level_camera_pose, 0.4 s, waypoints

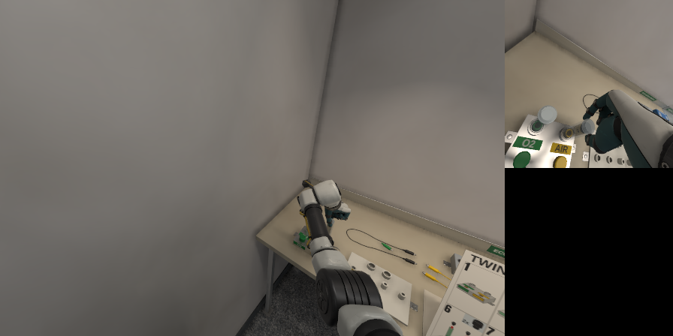R 322 566 563, -1 100 -1, 82 1 57, 9, tips 2 30 123, 21 62 125, 7 45 70, -10 42 62, -21 40 57. Base. Camera 719, 0 49 87, 100 0 0
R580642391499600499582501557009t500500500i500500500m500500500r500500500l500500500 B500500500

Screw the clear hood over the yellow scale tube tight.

R581641390499600499582501557018t512493501i495508500m500500499r500500499
